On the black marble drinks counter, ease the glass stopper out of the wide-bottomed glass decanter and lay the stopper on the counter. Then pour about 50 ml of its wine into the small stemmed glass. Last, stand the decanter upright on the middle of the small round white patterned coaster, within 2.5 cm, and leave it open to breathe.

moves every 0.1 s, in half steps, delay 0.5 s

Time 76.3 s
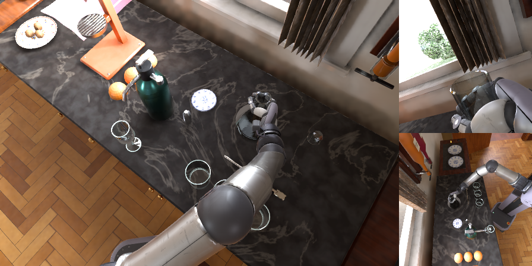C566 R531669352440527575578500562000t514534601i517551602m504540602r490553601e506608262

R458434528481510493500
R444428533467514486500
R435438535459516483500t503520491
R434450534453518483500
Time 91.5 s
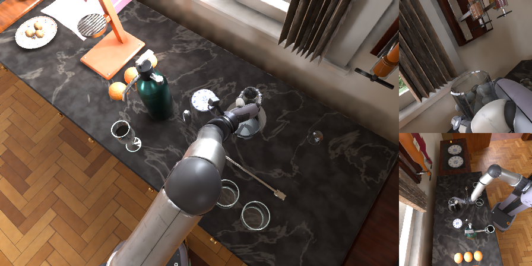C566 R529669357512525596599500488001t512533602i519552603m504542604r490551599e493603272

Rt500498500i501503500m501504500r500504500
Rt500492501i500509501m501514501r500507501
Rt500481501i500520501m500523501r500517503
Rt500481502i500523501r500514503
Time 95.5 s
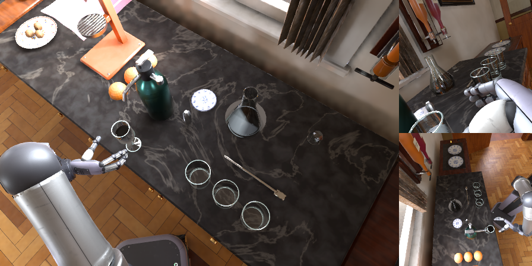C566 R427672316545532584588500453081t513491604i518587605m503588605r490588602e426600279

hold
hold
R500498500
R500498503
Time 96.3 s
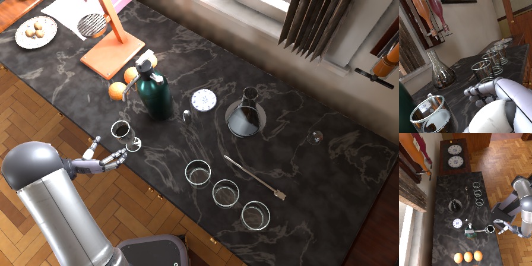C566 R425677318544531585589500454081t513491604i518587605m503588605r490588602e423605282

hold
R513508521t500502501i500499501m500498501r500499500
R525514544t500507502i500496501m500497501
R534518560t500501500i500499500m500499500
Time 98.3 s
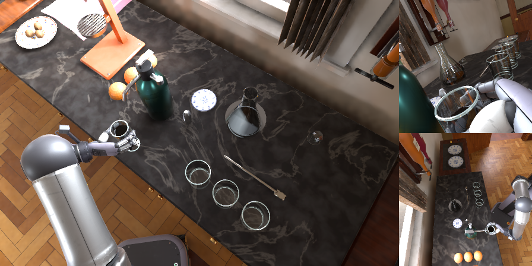C566 R432680333544531585589500454049t513507605i518569606m503568606r490569602e427609286

Rt501519497i500490498
R500496497t501519497i499487498m500490498r500497500
R500492497r500497500
R500486497t500518497
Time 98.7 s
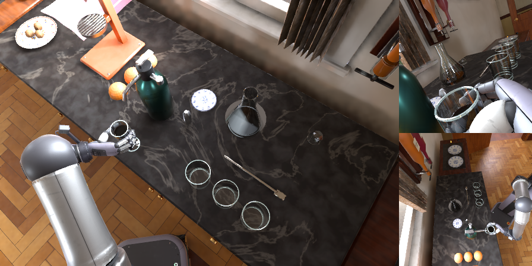C566 R432680333544531585589500454047t513508605i518566606m504567606r490572602e427609286

R499478498i500487498r500497500
R499470498
R499464498
R499468498
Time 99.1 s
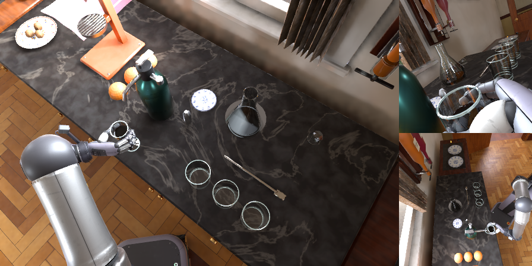C566 R432680333544531585589500454043t513511604i518566605m503567605r490570602e427609286

hold
hold
hold
hold
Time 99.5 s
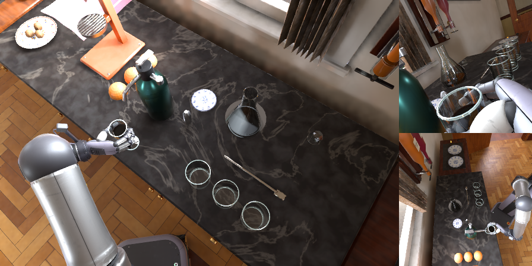C566 R432677333544531585589500454043t513510604i518565605m503567605r490569602e428607285

R523494499497500500500
R550490499
R587484499494500500500
R613480499493500501500
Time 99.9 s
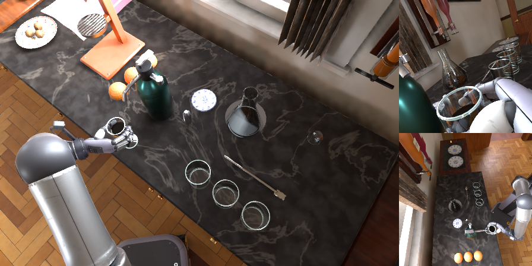C566 R432674333544531585589500454043t513510604i518565605m503567605r490569602e429605284

R635478499490500501500
R643474500489500502500
R647474502487500503500
R647472502486502502500
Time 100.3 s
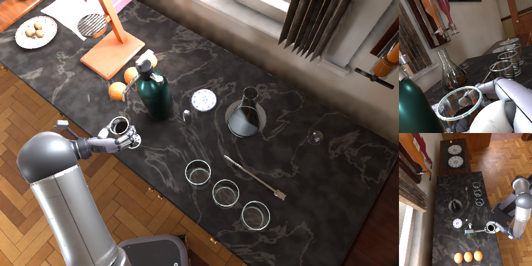C566 R436674333544532584589499454043t513510604i518565605m503567605r490569602e431603284

R646472503483504504500
R646468506480504504500
R644464507477506507500
R644460504474506507500
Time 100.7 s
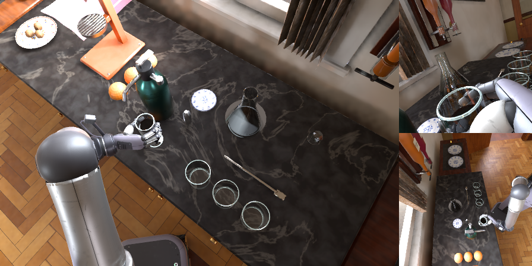C566 R454671333543535583589498455043t513510604i518565605m503567605r490569602e444596283

R642454501474506510500
R641448497472504511500
R636444498471504515500
R629444499466504516500
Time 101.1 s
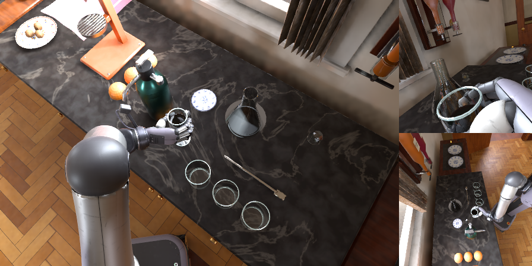C566 R478667335543544579589495454043t513510604i518565605m503567605r490569602e460590277

R607452507463504519500
R581464514459502520500
R552478521460500519500
R533488522463500516500t501521497r500497500
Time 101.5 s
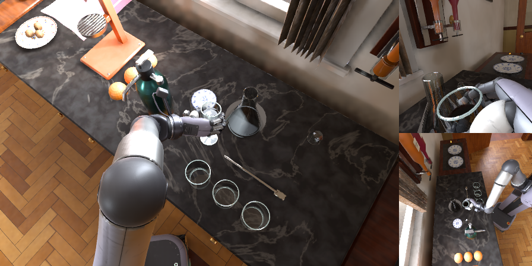C566 R504660335543558569587493452043t513510604i518565605m503567605r490569602e475586267

R516494515475500511500
hold
hold
hold
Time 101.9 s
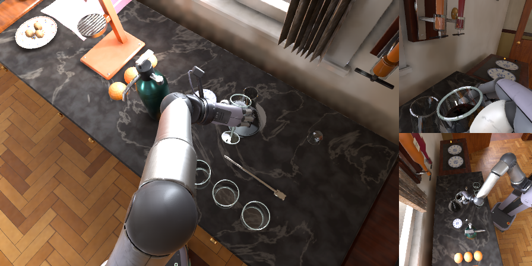C566 R521654336537575554587492452043t513510604i518565605m503567605r490569602e485585260

hold
hold
hold
hold
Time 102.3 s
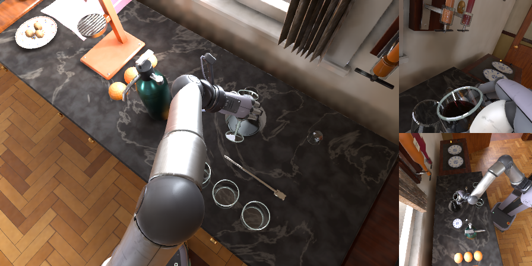C566 R525653339532584544588491453043t513510604i518565605m503567605r489569602e487588262

R496496498
hold
hold
hold
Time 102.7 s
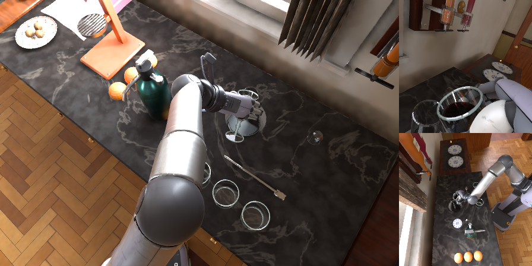C566 R525653339532584544588491453043t513510604i518565605m503567605r489569602e487588262

hold
hold
hold
hold
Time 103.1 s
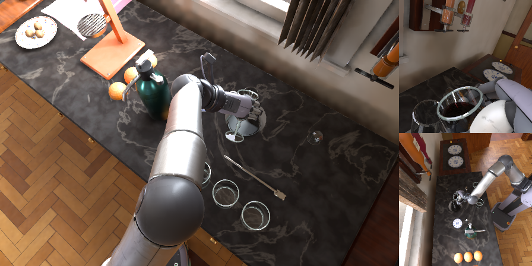C566 R524653339532584544588491453043t513510604i518565605m503567605r489569602e487588262

hold
R500494500490498504500
R501494502480498507500
R500496503468498512500
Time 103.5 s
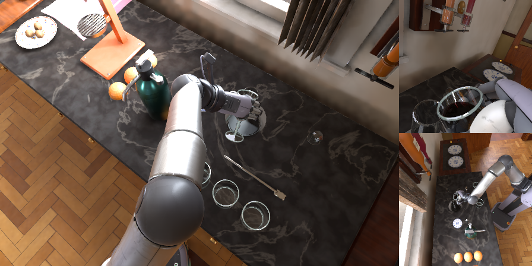C566 R524653339532584544588491453043t513510604i518565605m503567605r489569602e487588262

R498496501462500514500
R498496501462500514500
R497494500465500515500
R499494498469500513500
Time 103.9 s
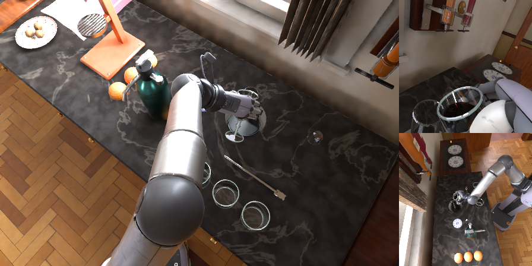C566 R524653339531585542588490453043t513510604i518565605m503567605r489569602e487588262

R499492498475500511500
R499492498481500509500
R497492500484500506500
R497492500487500506500
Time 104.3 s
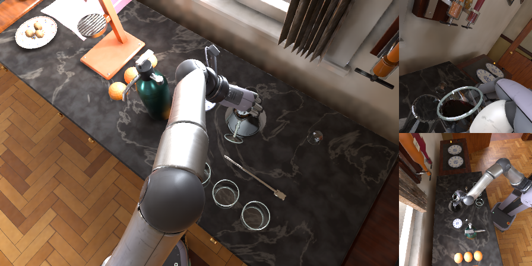C566 R525653339526593527589488455043t513510604i518565605m503567605r489569602e487591266

R497494500490500504500
R499494498
hold
hold
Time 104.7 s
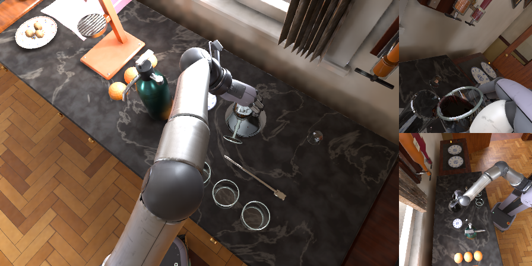C566 R524653338519598511590487457043t513510604i518565605m503567605r489569602e487594270

hold
hold
hold
hold
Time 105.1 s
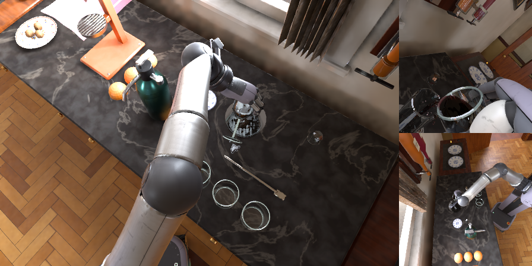C566 R524652339517598506590487458043t513510604i518565605m503567605r489569602e486596272

R497496497498500501500
hold
hold
R497500497509500495500
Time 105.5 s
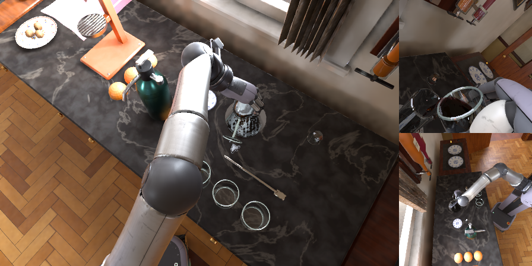C566 R524652338517598506590487458043t513510604i518565605m503567605r489569602e486596272

R497504497521500490500
R496504495531500487500
R498504494538500486500
R496502495539498484500
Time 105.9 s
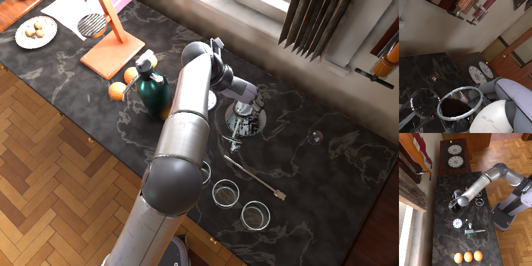C566 R524652338517598505590487458043t513510604i518565605m503567605r489569602e486596272

R496500495539500484500
R495498497529500488500
R496496498518500493500
hold
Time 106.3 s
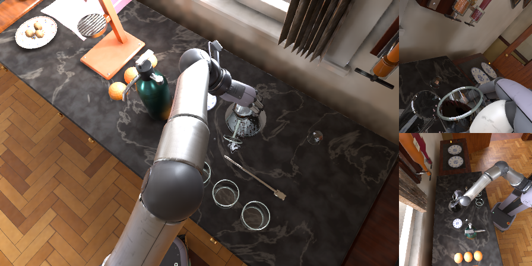C566 R524653339520597513589487457043t513510604i518565605m503567605r489569602e487594270

hold
hold
hold
hold
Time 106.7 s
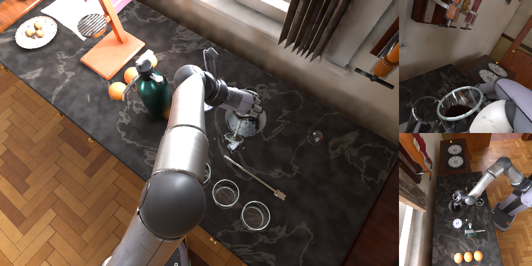C566 R524653339529589534588489455043t513510604i518565605m503566605r489569602e487590264

hold
hold
hold
hold
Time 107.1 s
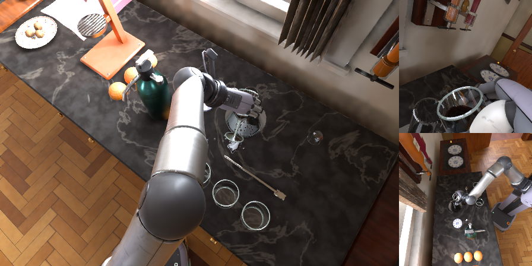C566 R525653339529589536588489455043t513510604i518565605m503566605r489569602e487590264

hold
hold
R492496491512500495500
R486496483523500490500e489478478
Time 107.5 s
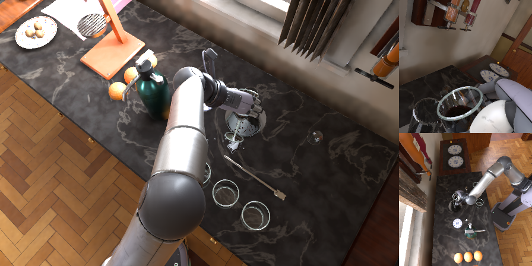C566 R525653339529589536588489455043t513510604i518565605m503566605r489569602e487590264

R469498477535500485500
R452504475541500483500
R425520481543498479500
R402534488543498479500
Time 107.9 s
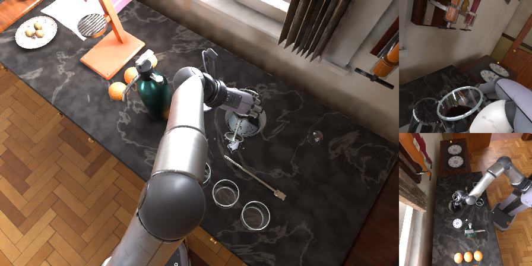C566 R525653339529589536588489455043t513510604i518565605m503566605r489569602e487590264

R380548493538498480500
R370554497534498484500
R363552495529498485500
R362550490528496489500
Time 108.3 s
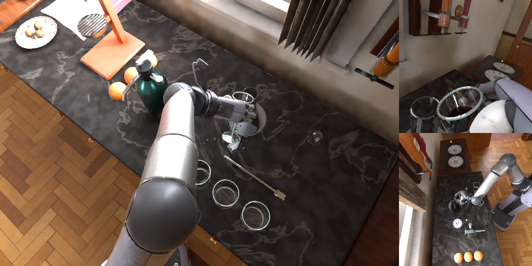C566 R520653336536578551588491453043t513510604i518565605m503566605r489569602e485586260

R359542485526496490500
R358538480525494492500
R356530477523494493500
R354526479522494494500
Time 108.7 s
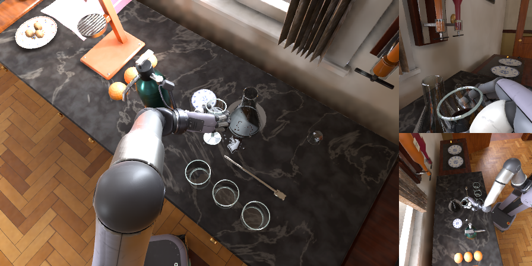C566 R502660336543561566587491452043t513510604i518565605m503566605r489569602e474584266

R354520481519496497500
R353514487516496497500
R353506496513498499500
R354502500510498499500
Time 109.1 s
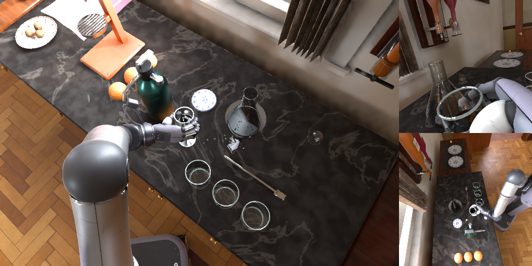C566 R480667334544548576588493453043t513510604i518565605m503566605r489569602e460588275

R365506503
R385516505503500500500
R422530505503500500500
R456542501
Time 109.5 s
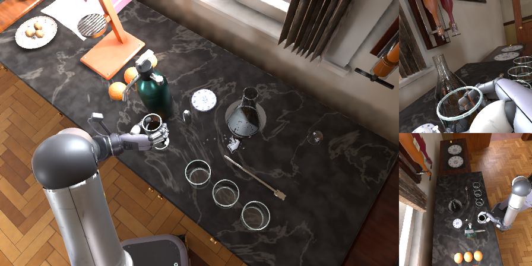C566 R457670332544539581589496454043t513510604i518565605m503566605r489569602e445593280

R483544499
R496540498
R500530497
R500522497
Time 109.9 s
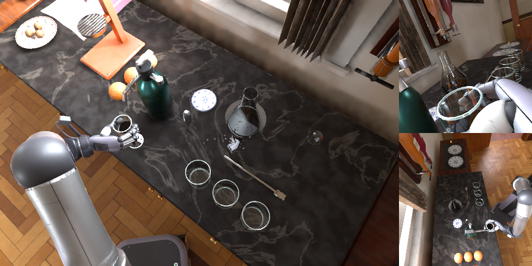C566 R436671333544536582589497454043t513510604i518565605m503566605r489569602e432599281

R499512498
R499506498
hold
hold
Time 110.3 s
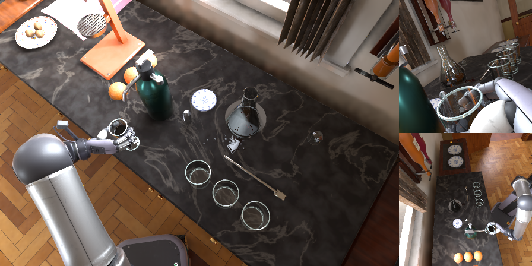C566 R433678333544535583589497454043t513510604i518565605m503566605r489569602e427605284

hold
R500502497t501516498i500491499m500493499
Rt500505500i500497500m500498500r500499500
Rt500499500i500501500m500501500r500501500
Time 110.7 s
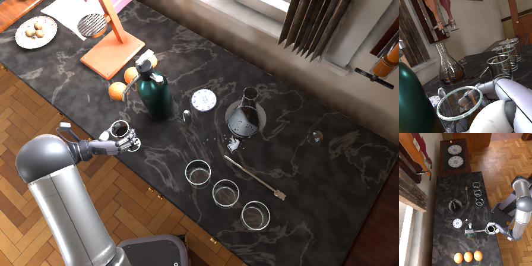C566 R433680333543535583589498454043t513510604i518565605m503566605r489569602e427607285

Rt499498500i500502500m500502500r500502500
Rt499497500i500503500m500503500r500504500
Rt499497500i500504500m500504500r500505500
Rt499489500i500513500m500511500r500511500
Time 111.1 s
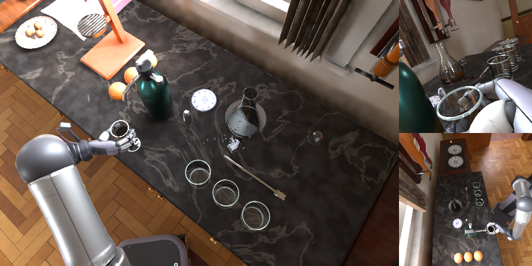C566 R433681333543535583589498454043t514510604i518565605m503567605r490569602e427608285

R499498498r500507500
Rt500495500
hold
R497496497t500497500i500505500m500505500r500505500
